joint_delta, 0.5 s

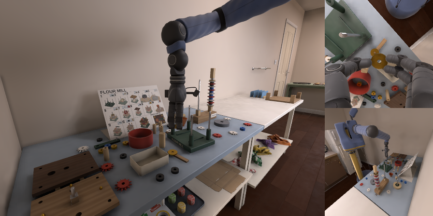R joints 87 89 -109 128 -72 -13 60, 435 -543 146, 0 1 -100, 39 92 1, 31, tips 0 -29 159, 15 25 160, -15 24 160. Torso joints 798. Base. Camera 608 9 376, -19 -95 -25, -98 20 -1

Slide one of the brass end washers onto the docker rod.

R566582575483378582528485t500506498i500495498m500496499 B500500500
